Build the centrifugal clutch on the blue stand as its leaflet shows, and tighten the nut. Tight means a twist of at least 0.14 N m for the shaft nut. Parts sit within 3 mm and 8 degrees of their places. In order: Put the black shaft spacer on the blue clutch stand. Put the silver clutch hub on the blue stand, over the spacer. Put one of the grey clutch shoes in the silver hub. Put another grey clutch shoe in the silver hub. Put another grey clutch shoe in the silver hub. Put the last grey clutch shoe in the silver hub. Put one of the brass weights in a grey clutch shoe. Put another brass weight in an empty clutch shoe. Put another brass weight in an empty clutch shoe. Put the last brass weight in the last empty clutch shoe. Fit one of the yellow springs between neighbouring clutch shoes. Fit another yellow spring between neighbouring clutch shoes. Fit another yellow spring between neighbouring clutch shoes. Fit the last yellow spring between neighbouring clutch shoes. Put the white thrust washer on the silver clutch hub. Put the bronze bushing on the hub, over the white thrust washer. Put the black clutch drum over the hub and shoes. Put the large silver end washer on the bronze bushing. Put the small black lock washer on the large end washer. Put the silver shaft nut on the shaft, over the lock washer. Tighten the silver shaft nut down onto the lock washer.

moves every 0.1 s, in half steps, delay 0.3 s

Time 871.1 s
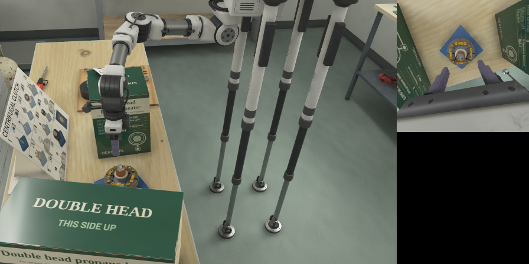C539 R444700477499600499494501600068e451639567

R475416566502510500500
R470434577502510498500
R464456589500510498500
R460478599500510500500e488490594
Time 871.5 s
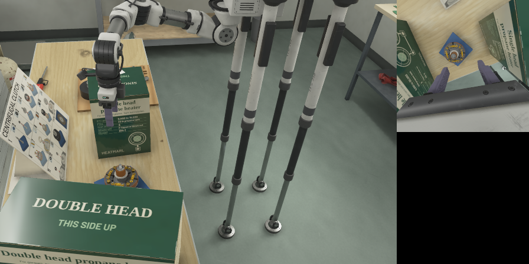C539 R439680490499600499503501600068e450628580

R460492603500510500500
R460500603502512500500
R460500603502512500500
R460500605500510498500
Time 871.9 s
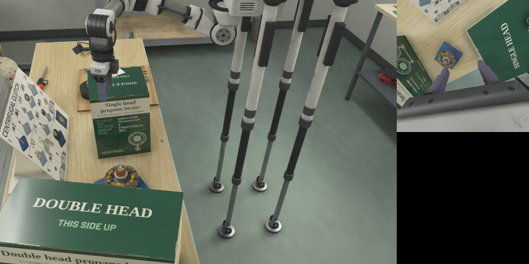C539 R431674511499600498510502599068e447625599

R460500605500510498500
R460500605500512500500
R460500603502512500500
R460500603502510500500
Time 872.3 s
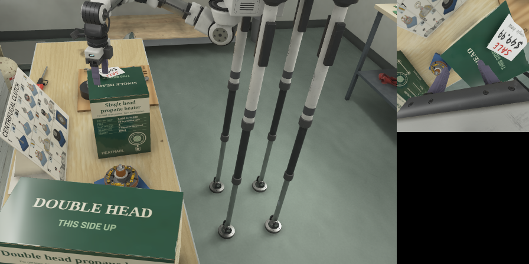C539 R423674533500600499519501598068e449624619

R460500603500510500500
R460500605500510498500e525512569
R460500605500512498500e525514563
R460504603502512500500
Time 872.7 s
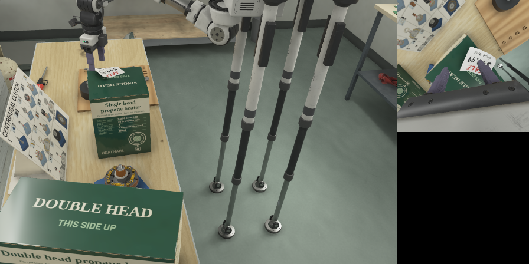C539 R414674555499600499527501596068e454625636

R460508603502510500500
R462526597500510500500
R466548589500512500500
R470570577502512500500
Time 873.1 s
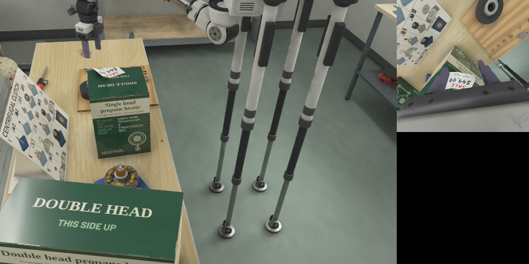C539 R406675578500600499534501594068e460627649

R475584566502510500500
R479592558500510500500
R479596556500510500500
R479596554500512500500
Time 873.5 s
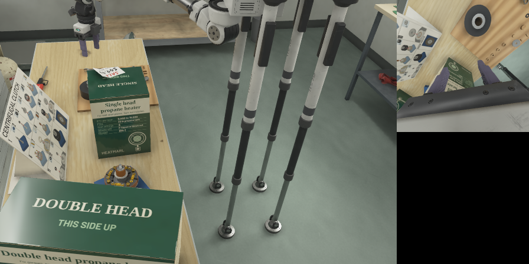C539 R399688595500600499542500591068e463634658

R479594554500512502500
R479594556500510502500
R479592556502510500500
R481586552502510500500
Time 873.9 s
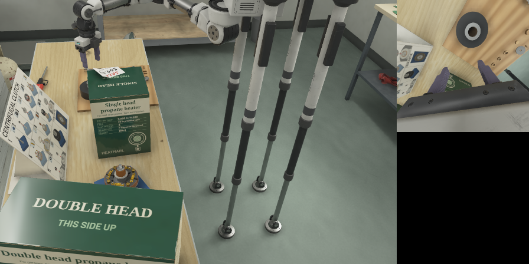C539 R395709607500600499549501587068e465645663

R483578544500510500500
R487564536500508500500
R489548528
R494532520500502502500e504526504
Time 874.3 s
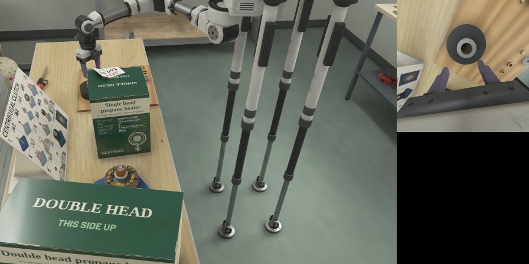C539 R390728618500600499556501583068e466654664

R496520512
R498508506500502500500
hold
hold
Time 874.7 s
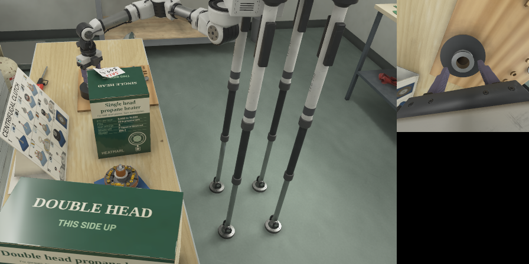C539 R389735622500600499558501582068e466660665

R500500500
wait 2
R500502500
R500508498
R500512498
R500512498
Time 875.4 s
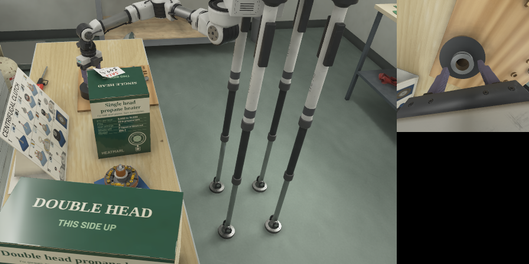C539 R388736623500600499558501581068e466660665

R500512498
R500512498
R500512500
R500510500
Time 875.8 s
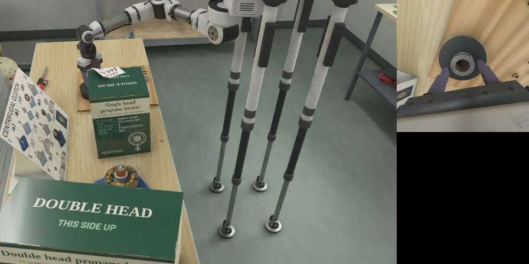C539 R388738622500600499558501581068e466661664

R500510500
R500512500
R500512500
R500512500
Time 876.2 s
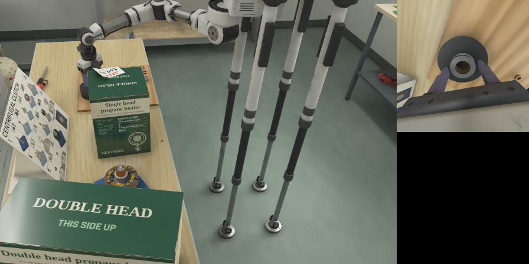C539 R388741622500600499558501581068e466662664

R500512500502500502500
R500510500
R500504500500500500500
hold
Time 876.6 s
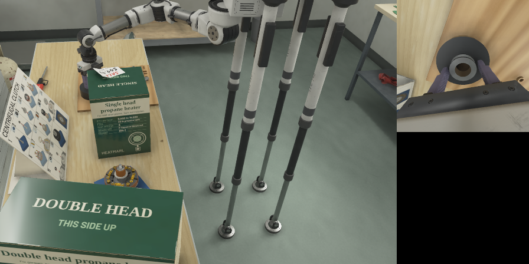C539 R388743622499600499558501581068e466663664

R500500500
R500500500500500500478
hold
hold
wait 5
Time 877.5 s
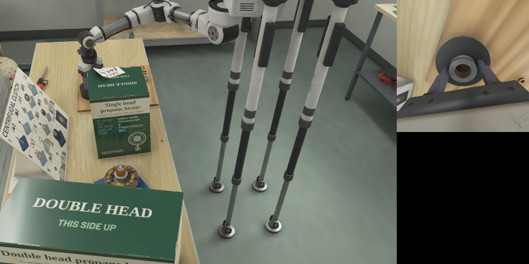C539 R388744622499600500558501581068e465664663

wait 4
R500490500
R500478500
R498450500
R500424498
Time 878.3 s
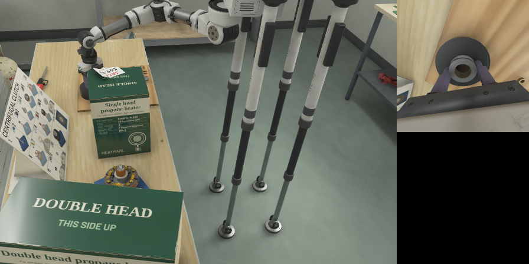C539 R388744622499600500558501581058e466664664

R502398494500502502500
R506388486500504500500
R511388470500504500500
R515394456500504500500
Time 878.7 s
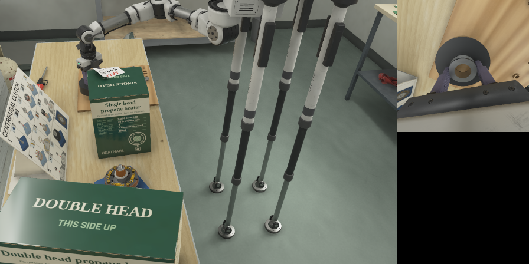C539 R389733622500600499558501581058e466656665

R519398448500504500500
R521400446500504500500
R521402444500504500500
R521402442498504500500
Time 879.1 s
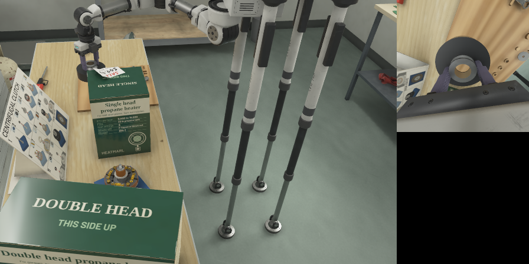C539 R391711615500600500561500579058e466644664

R523402442498504500500
R523402442500504500500
R523402442
R523404438500504502500e491458468
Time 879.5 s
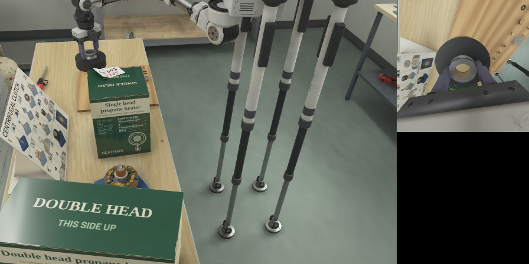C539 R396691603500600499563501577058e465634660

R527414433e489462464
R532430423500504500500
R534454411500504500500
R538472401500504500500
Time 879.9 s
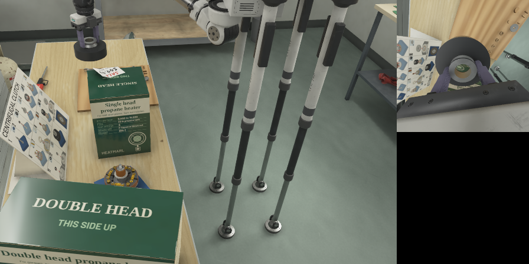C539 R401671590499600500566501575058e464624653

R540488397500504500500
R540492397500504500500
R540494399498504500500e473496439
R540494399498504500500e465516435
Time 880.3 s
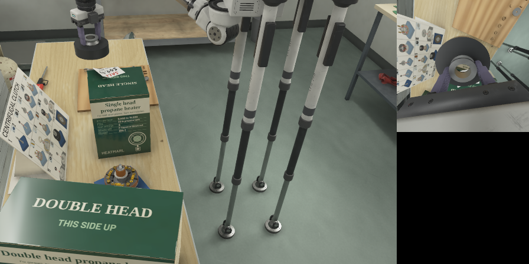C539 R408664570500600500568500573058e459619641

R540494397500504500500e467516429
R542496397500504500500
R542494397
R542494399500504500500
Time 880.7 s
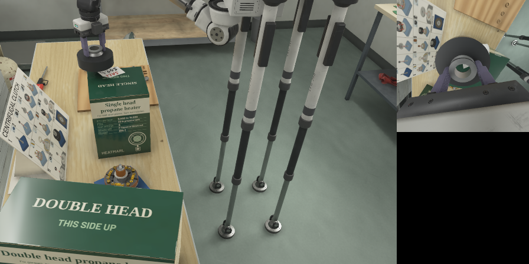C539 R417664548500600499570500571058e453620627

R540494399500504500500
R540494397500504500500
R542494397
R542496399498504500500
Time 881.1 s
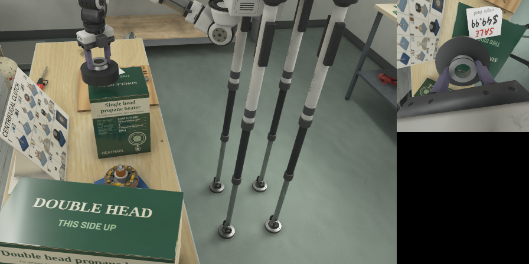C539 R426664526500600500573500569058e450619609

R540502401498504502500
R540514403500504502500
R536538411500504500500
R532562423500504500500
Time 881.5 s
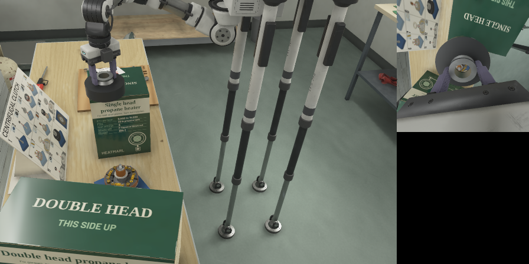C539 R434664504500600499575500567058e451619589

R525578436500504500500
R523584444498504500500
R519590450500504500500
R517594456500504500500e501560458
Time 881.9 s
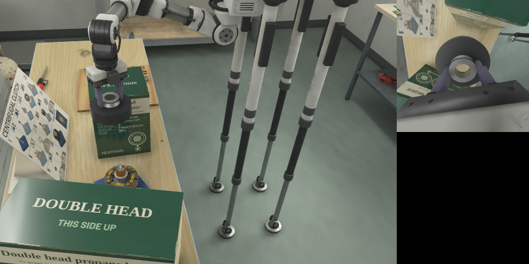C539 R441675485500600500576500564058e453625573

R513598468500504500500e501554466
R508600480e500542480
R502592492500502502500e498538490
R500582500e496538494
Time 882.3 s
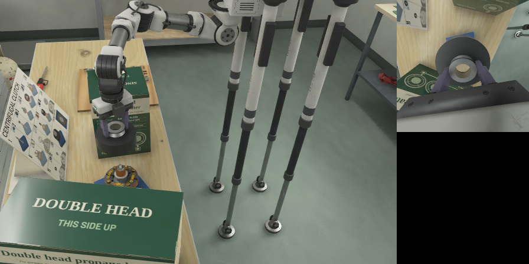C539 R445696474500600499578500562058e453637564

R500568502e496534500
R500550502e498524498
R500532502e500514496
R500516502
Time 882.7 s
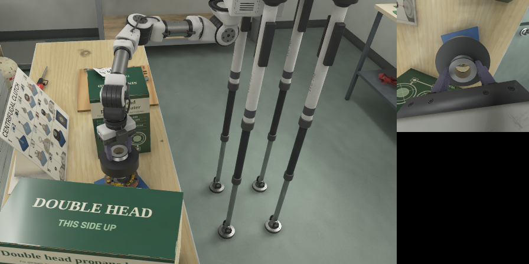C539 R446716473500600500579501561058e453645561

hold
hold
R500494500
R500494500
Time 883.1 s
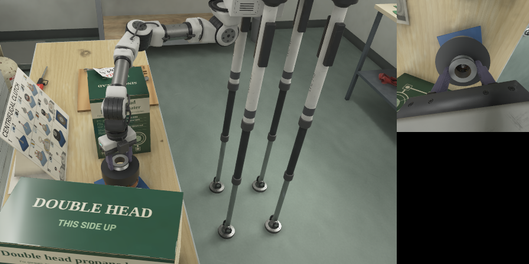C539 R446723473500600500579500561058e453648561

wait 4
R500492502
hold
hold
R502492500
hold
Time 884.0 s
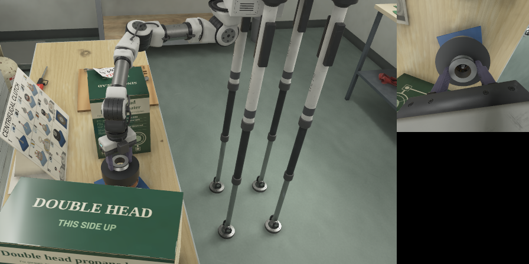C539 R446723473500600500579500561058e453648561

R502494500
R500498500
R500504502
R500506502
R500506500
R500504500
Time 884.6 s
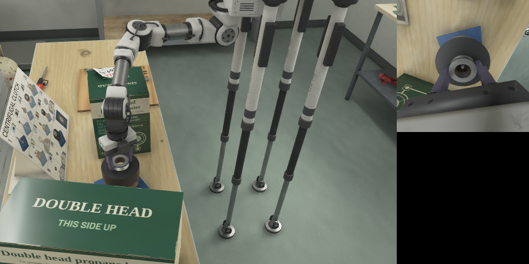C539 R446724473500600500579500561058e453648561

R502504500
R502504502
R500504500
R500506500
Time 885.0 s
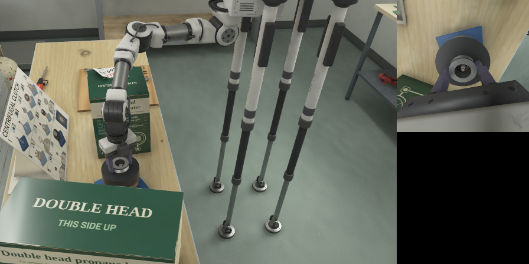C539 R446726473500600499579500561058e453649561

R500506500
R502506502
R502504502
R500504500
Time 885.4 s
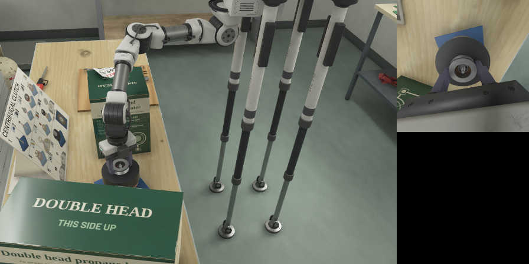C539 R446729473500600500579500561058e453651560

R500506500
R500506500
R502504500
R500502500
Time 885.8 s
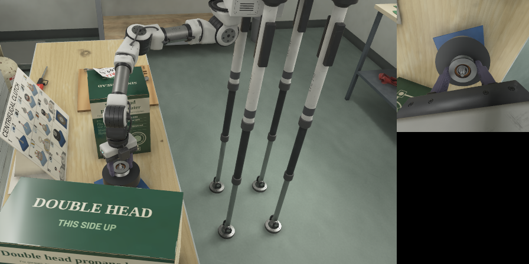C539 R446731473500600499579500561058e453652560

hold
R500502500500502500500
hold
R500496500500500500500
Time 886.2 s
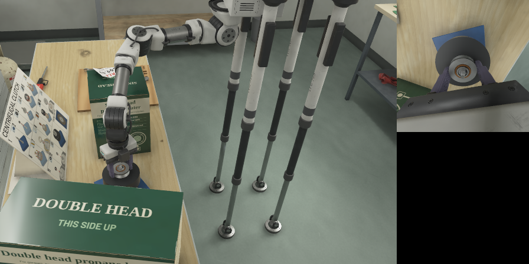C539 R446732473500600499579500561058e453652560

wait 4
R500494500
hold
hold
hold
R500500500500500500510
R500500500500500500506
hold
hold
hold
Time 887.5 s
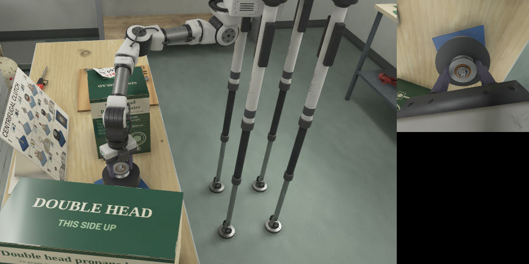C539 R446732473500600499579500561058e453652560

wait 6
R500502500
hold
hold
hold
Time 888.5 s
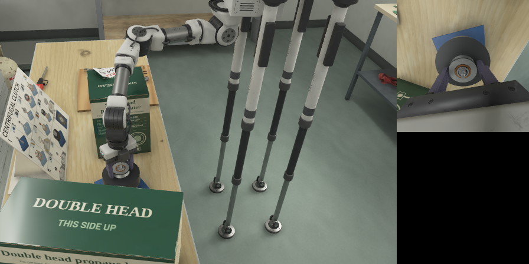C539 R446732473500600499579500561064e453653560

R500492500
R500482500
R500460500
R500438500
R500414502498500498500
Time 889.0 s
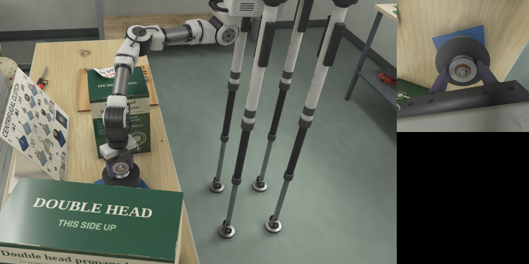C539 R446731473500600499579500561064e453652560

R500400506498498498486
R500394516500496498500
R501396528500496496500
R499400542498496496500
